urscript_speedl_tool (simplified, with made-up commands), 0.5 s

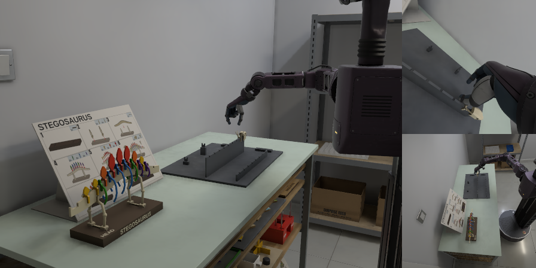R 140 309 1588, 0 100 -1, -89 0 45, 18, tips 13 18 104, 13 60 105, 6 36 62, -8 34 55, -18 33 50. Base. Camera 474, 0 22 98, 100 0 0

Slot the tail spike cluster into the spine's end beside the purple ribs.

speedl(in_tool([-0.092, -0.007, 0.051, 0.00, 0.00, 0.00]), a=5)
rq_move(199)
set_thumb([0.000, 0.000, 0.000])
set_index([0.000, 0.000, 0.000])
set_middle([0.000, 0.000, 0.000])
set_ring([0.000, 0.000, 0.000])
set_little([0.000, 0.000, 0.000])
set_base([0.000, 0.000, 0.000])
